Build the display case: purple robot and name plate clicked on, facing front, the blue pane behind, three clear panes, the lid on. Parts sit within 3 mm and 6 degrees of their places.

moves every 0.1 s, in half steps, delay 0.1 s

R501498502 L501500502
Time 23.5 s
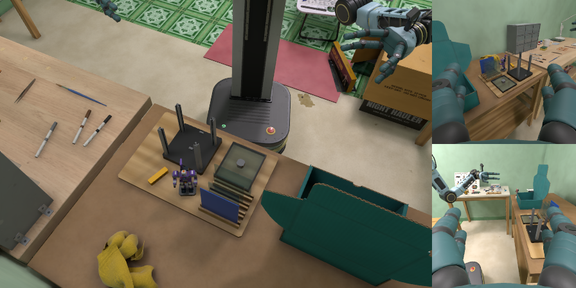C557 R431639466588507452452502412112t519434631i519566631m481566631r481434631e408582540 L584645407409507459459503591112t519566631i519434631m481434631r481566631e606672494

B503502498
B509508492
B519516484
L507502495 B529523476
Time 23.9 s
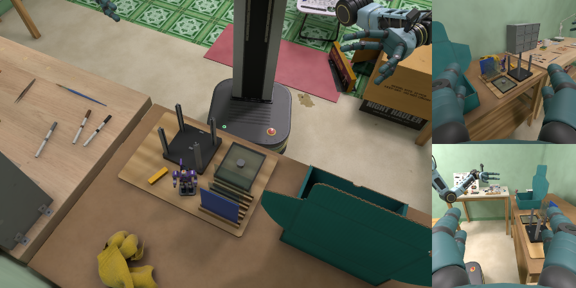C557 R430639465587507451451502413112t519434631i519566631m481566631r481434631e409582539 L582645405409507460460504592112t519566631i519434631m481434631r481566631e606672492

B538529469
B544534463
B549538459
B552540457
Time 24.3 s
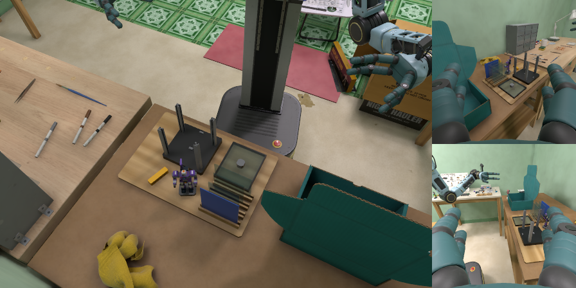C557 R435639456582507443443502418112t519434631i519566631m481566631r481434631e419581533 L581645381405507469469503595112t519566631i519434631m481434631r481566631e611672469

L501500502 B553540456
R503500501 B552539457
B549537460
B544534464
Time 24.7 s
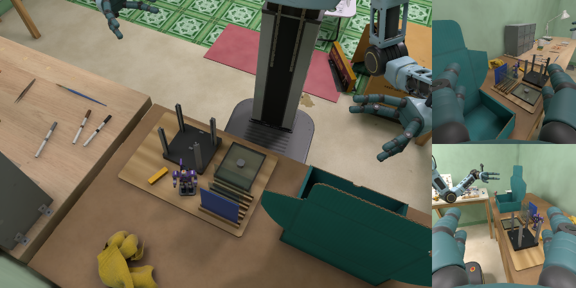C557 R438639444574507433433503426112t519434631i519566631m481566631r481434631e433582523 L573646351402507481481503598112t519566631i519434631m481434631r481566631e615672435

B537529469
B529522476
B519515483
B509508492
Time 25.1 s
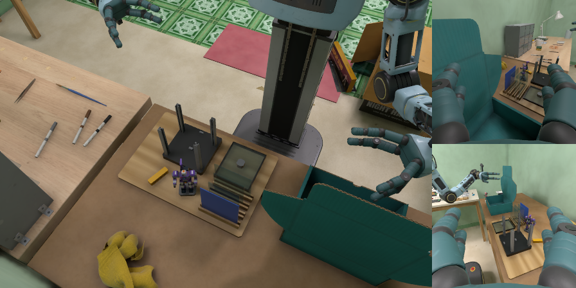C557 R440639435568507427427503432112t519434631i519566631m481566631r481434631e442581514 L566646331401507490490503599112t519566631i519434631m481434631r481566631e615672409

hold
hold
hold
hold
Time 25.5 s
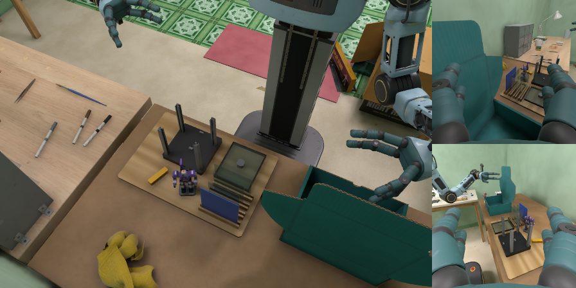C557 R440639436567507426426502433112t519434631i519566631m481566631r481434631e443581513 L566645331401507490491503599112t519566631i519434631m481434631r481566631e615672406

hold
hold
hold
hold
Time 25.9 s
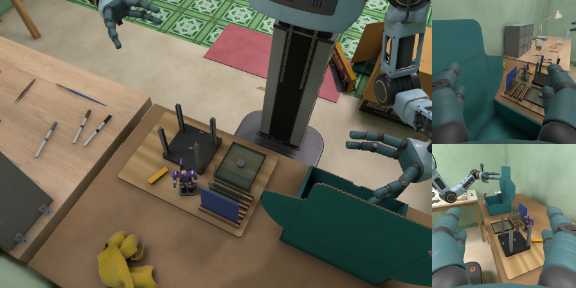C557 R440639435567507426426503433112t519434631i519566631m481566631r481434631e443582513 L565646330401507490491503600112t519566631i519434631m481434631r481566631e614672405

hold
hold
hold
R503506500e500508500 L503506500e500506500
R503520503e500522500 L503520503e500522500
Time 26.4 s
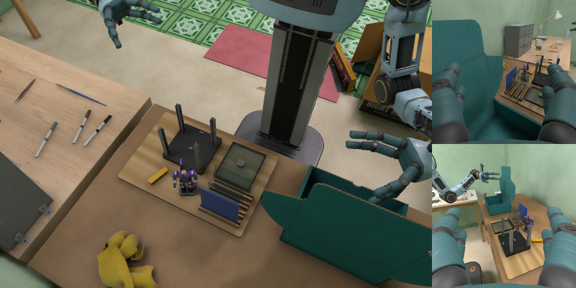C557 R440639435567507426426503433112t519434631i519566631m481566631r481434631e443582513 L565646330401507490491503600112t519566631i519434631m481434631r481566631e614672405

R503536503e500538500 L503536503e500538500
R501544502e500546500 L501546502e500548500
R503540500e500542500 L503542500e500544497
R503526500 L503526500e500528497
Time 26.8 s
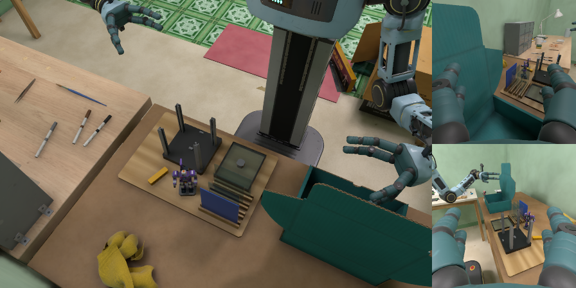C557 R440646435567507426426503433112t519434631i519566631m481566631r481434631e443587513 L565652330401507490491503600112t519566631i519434631m481434631r481566631e614677406

hold
hold
hold
R502504493505506503500t500509500i500491500m500491500r500509500 L492498512500502497500t500490500i500510500m500510500r500490500
R501512480511512506500t500512500i500488500m500488500r500512500 L480494526500506494500t500488500i500512500m500512500r500488500
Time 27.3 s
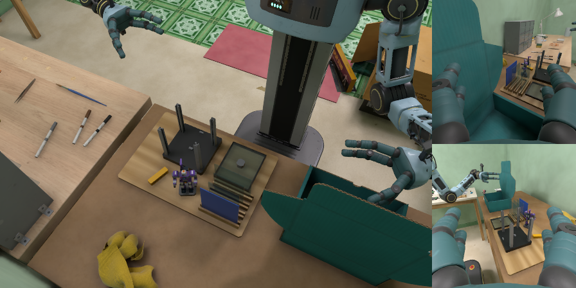C557 R440648435567507426426503433112t519434631i519566631m481566631r481434631e443590513 L566654330401507490491503600112t519566631i519434631m481434631r481566631e614681405

R504520468521520511500t500511500i500489500m500489500r500511500 L460488551499512487500t500489500i500512500m500512500r500488500
R503526458526528514500t500511499i500490499m500490499r500510499 L443486571500516482500i500504500m500504500r500496500
R504530454530532516500t500511500i500489500m500489500r500511500 L430482588499520477500t500487501i500519502m500519502r500481502
R503532452530532516500t500511500i500489500m500489500r500511500 L423480594499522477500t500496500i500504500m500504500r500496500e497502505
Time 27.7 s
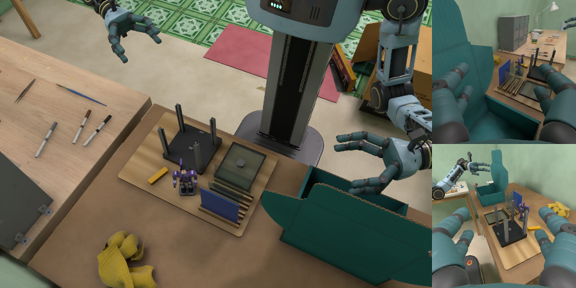C557 R440651430559518421420505441090t519448631i519553631m481553631r481447631e444587512 L559653338401514496496504600092t519554631i519446631m481446631r481554631e615681407

R502532451532532515500t500512500i500488500m500488500r500512500 L423478597500522476500t500486500i500522500m500522500r500478500e495500497
R503532449532534515500t500512500i500489500m500489500r500511500 L420478597500522476500t500470495i500545489m500545489r500455489e491498487
R503532449533534516500t500512500i500489500m500489500r500511500 L421478598500522476500t500504500i500494499m500494499r500506499e492494475
R505534448531534518500t500512500i500488500m500488500r500512500 L423478597500524476500t500514500i500482499m500482499r500518499e487492467
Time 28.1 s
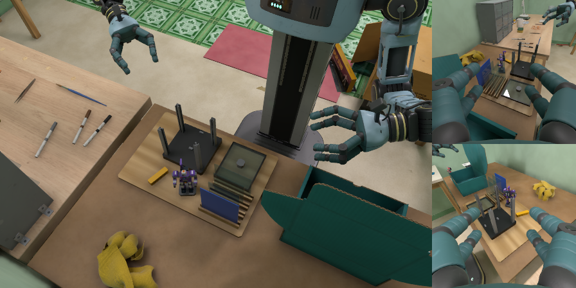C557 R439658421541537417409507458062t519462631i519540631m481540631r481460631e446582511 L545650354404528507509504600052t519536631i519468632m481468632r481532632e615681408

R505532448531532518500t500512500i500488500m500488500r500512500 L424478596500524476500e480490456
R503530449530532516500t500507500i500488500m500488500r500512500 L427480590499522477500t500508499e473488451
R503526458526528514500t500506500i500494500m500494500r500506500 L441484573500518482500e470490457
R504520468521522511500i500494500m500494500r500506500 L461488553499512487500
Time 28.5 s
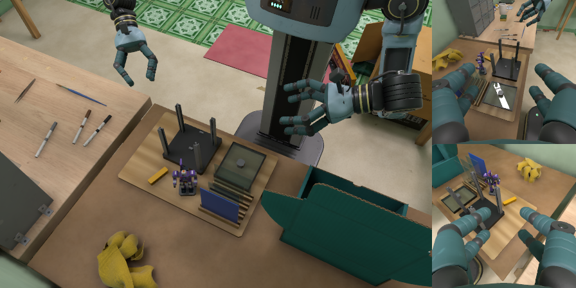C557 R439664412520556420403503478035t519476631i519527632m481527632r481473632e446580508 L532646371411542520522501597081t519550632i519452631m481452631r481548631e612679401

R504512480512514508500t500505499i500493498m500493498r500507498 L481492530
R503504492t500513495i500480493m500480493r500520493 L493496514
Rt500501500i500498500m500498500r500502500
Rt500497501
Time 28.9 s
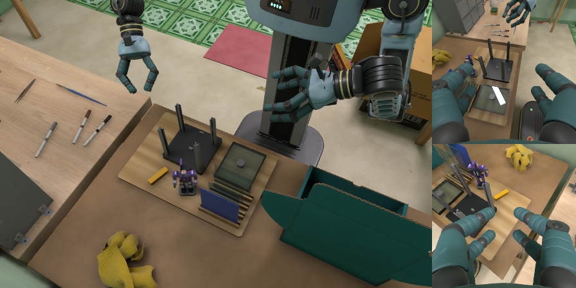C557 R439667407509564424401500488019t519483630i519518630m481518630r481482630e444580505 L526645377415547524527500596083t519550631i519450631m481450631r481550631e609678397

hold
hold
hold
L504500502
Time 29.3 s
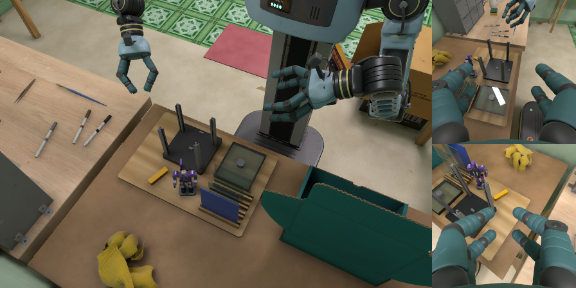C557 R439667407509564424401500488024t519480631i519520631m481520631r481480631e444580505 L526645377415547524527500596083t519550631i519450631m481450631r481550631e608678397

R504498502
L504498502
hold
hold
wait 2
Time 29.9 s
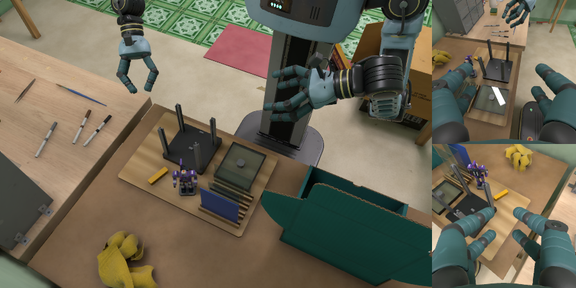C557 R439667407509564424401500488024t519480631i519520631m481520631r481480631e444580505 L526645377415547524527500596083t519550631i519450631m481450631r481550631e609678397

R502494499497496503500
R499486490491488511500
R497472479480472523500
R496458469466456537500
R495448461454442554500
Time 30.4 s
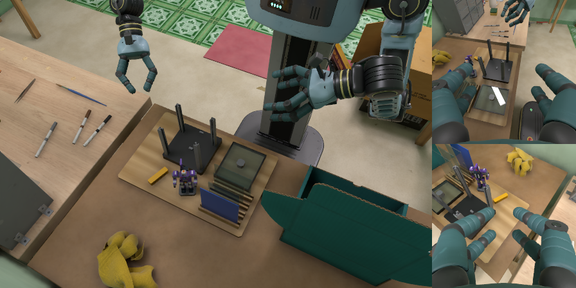C557 R439665406511561421402494481024t519480631i519520631m481520631r481480631e444582506 L527645377415547524527500596083t519550631i519450631m481450631r481550631e609678397

R500440457442430570500
R506440458432418586500e471600525
R517444459424410604500e468616512
R528458459416404619500e466626495
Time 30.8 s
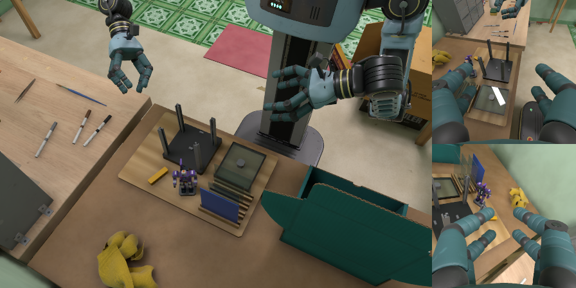C557 R439655398525541412427449455024t519480631i519520631m481520631r481480631e440594511 L526645377415547524527500596083t519550631i519450631m481450631r481550631e609678397

R541476459409398630500e465628467
R550500456404394640500e464630438
R557522453400390646500e469620410
R562540446398384648500e474600382
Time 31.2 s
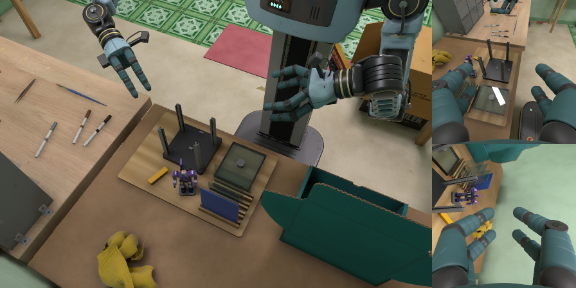C557 R445650391554525420512403478024t519480631i519520631m481520631r481480631e434616507 L526645378415547524527500596083t519550631i519450631m481450631r481550631e609678397

R562550440401376648500e481574360 L504500502
R552552435408370644500e490546343
R537548433417366639500e502520336
R519534433429366631500e512492335
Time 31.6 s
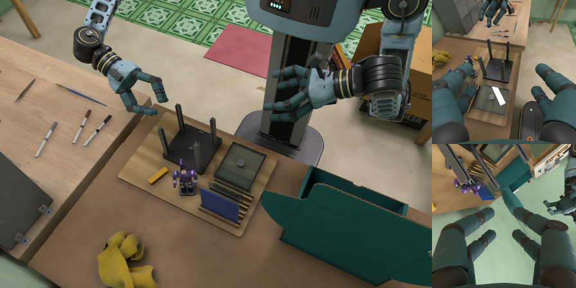C557 R455658382575544450566457561024t519480631i519520631m481520631r481480631e431631484 L526645377415547524527500596083t519550631i519450631m481450631r481550631e609678397

R500516436445368623500
R484492439460376612500
R474470446475386602500
R470452454488400590500
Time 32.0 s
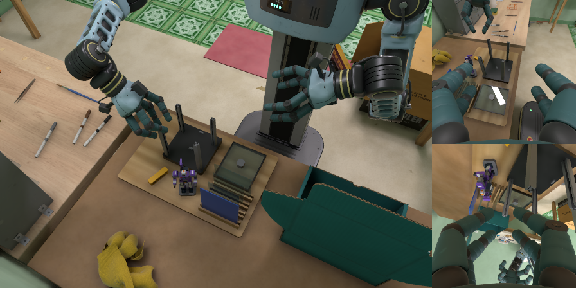C557 R456663371554582481503520598024t519480631i519520631m481520631r481480631e434628457 L527645377415547524527500596083t519550631i519450631m481450631r481550631e609678397

R471442464498416579500e547446408
R476440473503436564500
R481448482504454547500
R489464491504470531500
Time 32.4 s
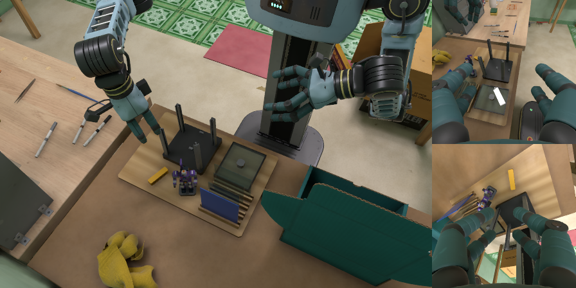C557 R450655364514599497443510582024t519480631i519520631m481520631r481480631e441618440 L527645377415547524527500596083t519550631i519450631m481450631r481550631e609678397

R495480497503484516500
hold
hold
hold
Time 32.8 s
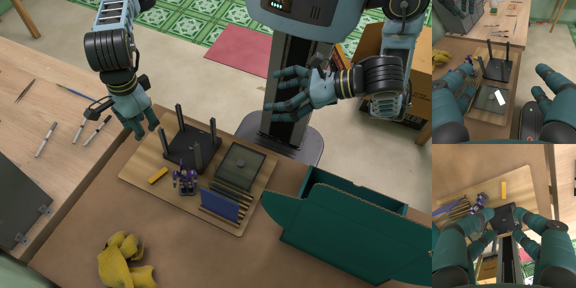C557 R448650362500600500432500573024t519480631i519520631m481520631r481480631e444614437 L527645377415547524527500596083t519550631i519450631m481450631r481550631e609678397

hold
hold
hold
R501500504
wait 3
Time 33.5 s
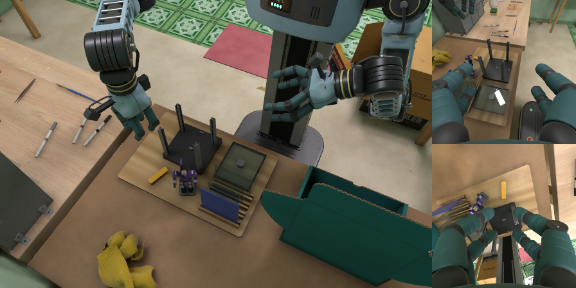C557 R448650363500600500432500573024t519480631i519520631m481520631r481480631e444614437 L527645377415547524527500596083t519550631i519450631m481450631r481550631e609678397

R501514502
R501536502
R501572502
R500600503498500501500
R500620503
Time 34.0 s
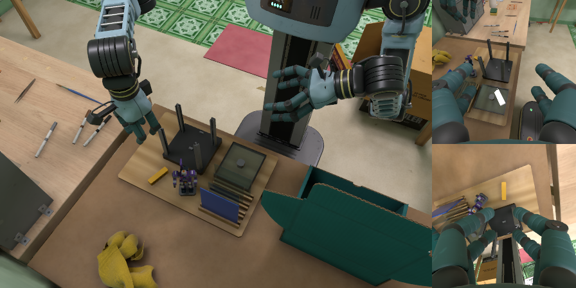C557 R448656362501600500432500573024t519480631i519520631m481520631r481480631e443616437 L527645377415547524527500596083t519550631i519450631m481450631r481550631e609678397

R500628503
R501630502
R501632502
R501628502
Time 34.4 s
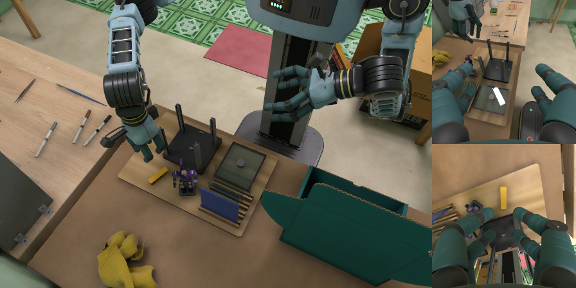C557 R447678362500600500432500573024t519480631i519520631m481520631r481480631e443625439 L527645377415547524527500596083t519550631i519450631m481450631r481550631e609678397

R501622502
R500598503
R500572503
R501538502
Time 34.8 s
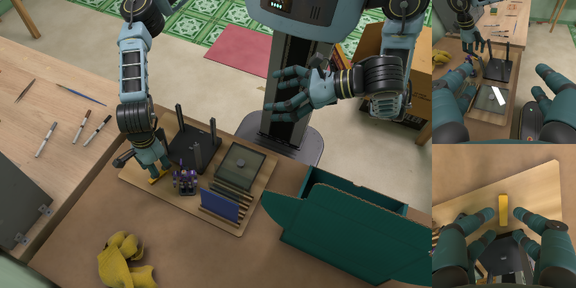C557 R447699362500600500432500573024t519480631i519520631m481520631r481480631e446634438 L527645377415547524527500596083t519550631i519450631m481450631r481550631e609678397

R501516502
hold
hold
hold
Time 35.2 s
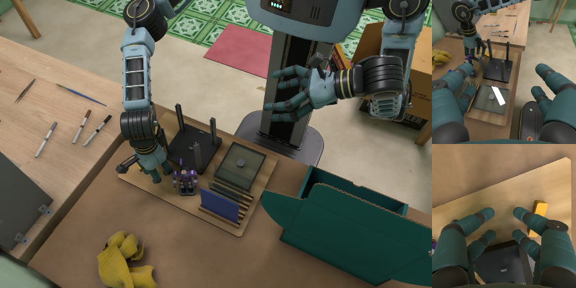C557 R447705362500600500432500573024t519480631i519520631m481520631r481480631e447636438 L527645377415547524527500596083t519550631i519450631m481450631r481550631e609678397

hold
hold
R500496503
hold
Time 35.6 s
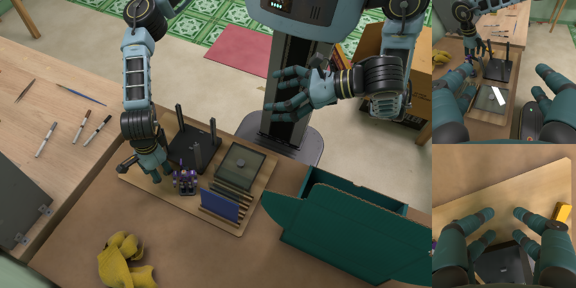C557 R447705362500600500432500573024t519480631i519520631m481520631r481480631e447636438 L527645377415547524527500596083t519550631i519450631m481450631r481550631e609678397

hold
R501498502
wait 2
R495498510500502500500
R486498523501504502500
R470498545501506502500
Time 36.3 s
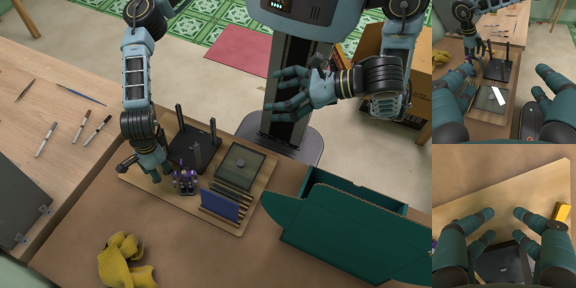C557 R447704362500600500432500574024t519480631i519520631m481520631r481480631e447636438 L527645377415547524527500596083t519550631i519450631m481450631r481550631e609678397

R455500564500510500500
R444500576500512500500
R444498578502512499500
R456498562502510499500
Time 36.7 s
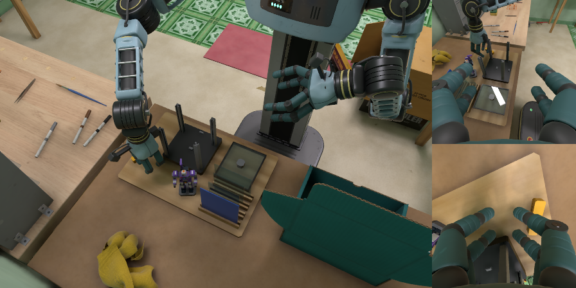C557 R440704372499600500436500577024t519480631i519520631m481520631r481480631e440636447 L527645377415547524527500596083t519550631i519450631m481450631r481550631e609678397

R470498545
R486498523
hold
hold
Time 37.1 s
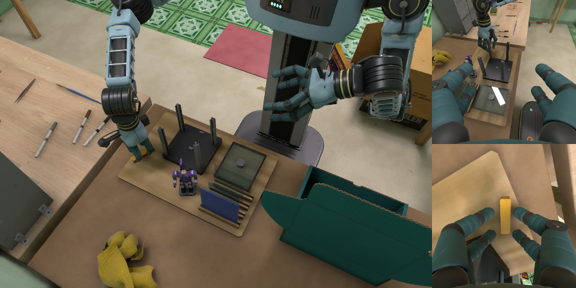C557 R434704380500600500440500580024t519480631i519520631m481520631r481480631e436635456 L527645378415547524527500596083t519550631i519450631m481450631r481550631e609678397

hold
R501504502
R501510502
R501520502
R503528503
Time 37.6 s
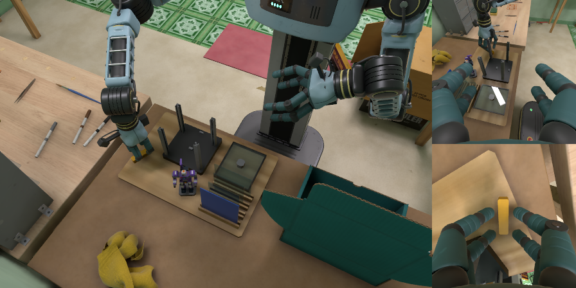C557 R433705381500600500440500580024t519480631i519520631m481520631r481480631e436635456 L527645377415547524527500596083t519550631i519450631m481450631r481550631e609678397

R503526503
R501520502
hold
R501504502
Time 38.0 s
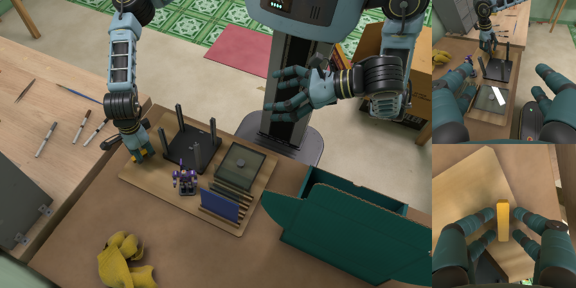C557 R434710381500600501440500580024t519480631i519520631m481520631r481480631e437637455 L527645377415547524527500596083t519550631i519450631m481450631r481550631e609678397

hold
Rt500505500i500495500m500495500r500505500
R501498502
Rt500505500i500495500m500495500r500505500
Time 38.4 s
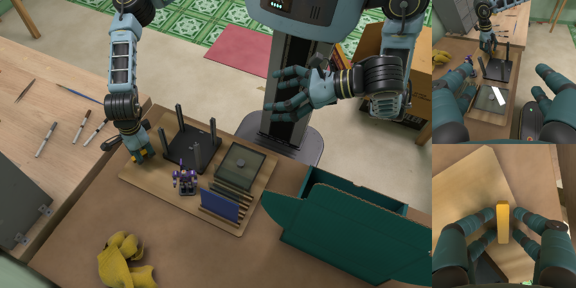C557 R434710381500600500440500580023t519481631i519520631m481520631r481480631e437637455 L527645377415547524527500596083t519550631i519450631m481450631r481550631e609678397

Rt500505500i500495500m500495500r500505500
Rt500505500i500495500m500495500r500505500
Rt500501499i500498499m500498499r500502499
Rt500505497i500491496m500491496r500508496
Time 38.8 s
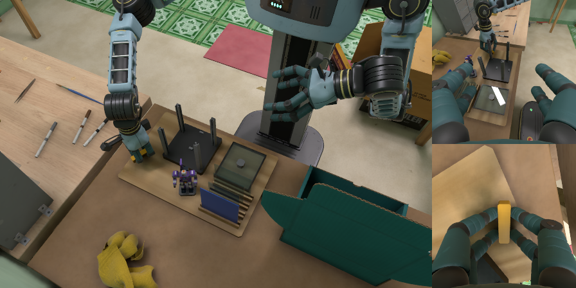C557 R434710381500600500440500580013t519486632i519515632m481515632r481485632e437637455 L527645377415547524527500596083t519550631i519450631m481450631r481550631e609678397

Rt500509496i500484493m500484493r500515493
Rt500512495i500480491m500480491r500520491
hold
hold
R501480502
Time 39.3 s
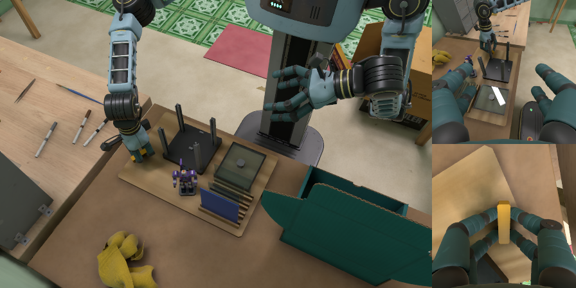C557 R434710381500600500440500580010t519487630i519513631m481513631r481487631e437637455 L527645377415547524527500596083t519550631i519450631m481450631r481550631e609678397

R501458502
R501422502
R501394502
R501372502
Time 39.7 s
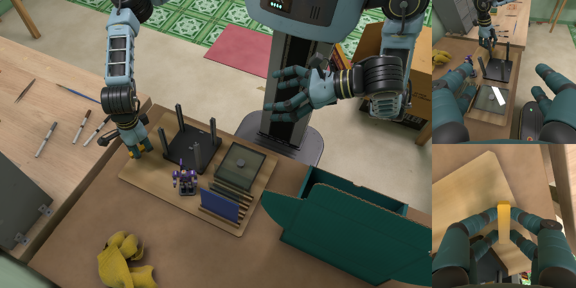C557 R433702381500600500440500580010t519487630i519513631m481513631r481487631e436635456 L527645377415547524527500596083t519550631i519450631m481450631r481550631e609678397

R503366503
R512374505500490500500
R521390508501476502500
R536420514501456502500
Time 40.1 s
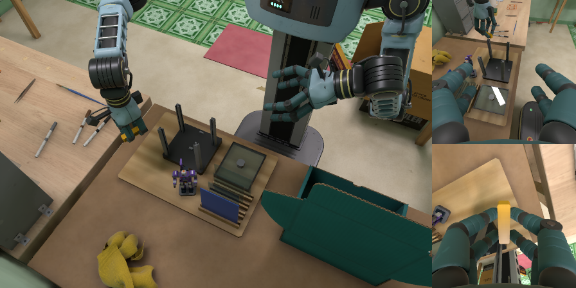C557 R434680381500600499437500578010t519487630i519513631m481513631r481487631e433627458 L527645377415547524527500596083t519550631i519450631m481450631r481550631e609678397

R548446519501440502500
R564472524500426500500
R572488527500416500500
R575496528500410500500
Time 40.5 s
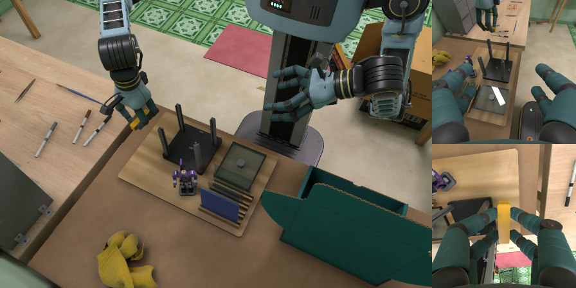C557 R443671384498600499414499550010t519487630i519513631m481513631r481487631e432623460 L527645377415547524527500596083t519550631i519450631m481450631r481550631e609678397

R575500530501408502500
R573500529501406502500
R575500530501406502500
R575500528501406502500
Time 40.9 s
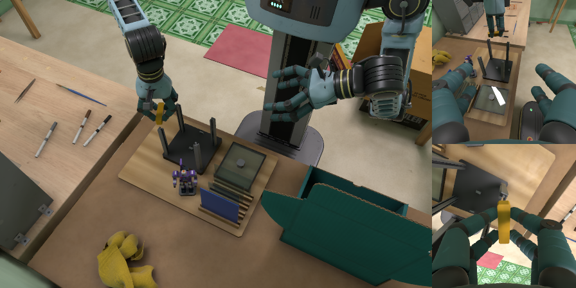C557 R455671389498600498400498497010t519487630i519513631m481513631r481487631e432624462 L527645377415547524527500596083t519550631i519450631m481450631r481550631e609678397

R573500529501408502500
R573500529501408502500
R572500527501410502500
R568508526501416502500
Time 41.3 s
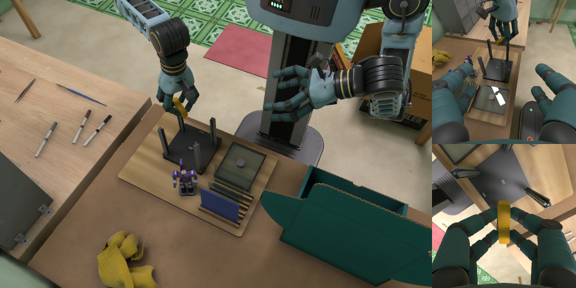C557 R468671394497600497417496444010t519487630i519513631m481513631r481487631e432624462 L527645377415547524527500596083t519550631i519450631m481450631r481550631e609678397

R558518524501426502500
R543542518501444502500
R529564512502462499500
R517592507502480499500
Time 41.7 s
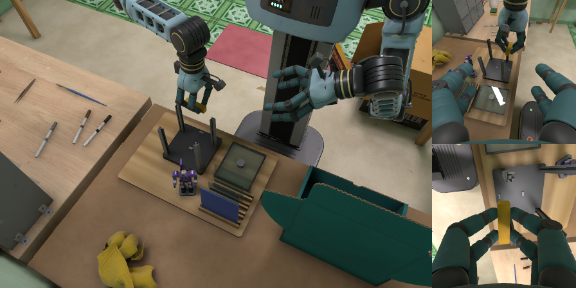C557 R477675397497600497448496415010t519487630i519513631m481513631r481487631e433626460 L527645377415547524527500596083t519550631i519450631m481450631r481550631e609678397

R508608503
R503612503
R500604503
R500580503
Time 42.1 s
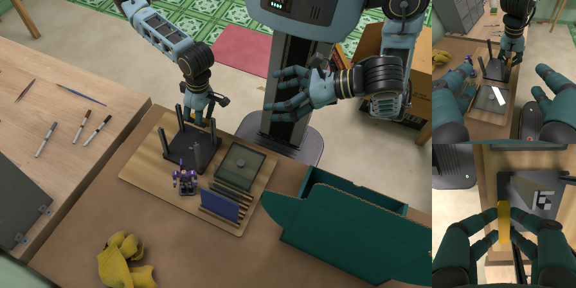C557 R479694398498600498453497412010t519487630i519513631m481513631r481487631e434632460 L527645377415547524527500596083t519550631i519450631m481450631r481550631e609678397

R501554502
R501528502
hold
hold
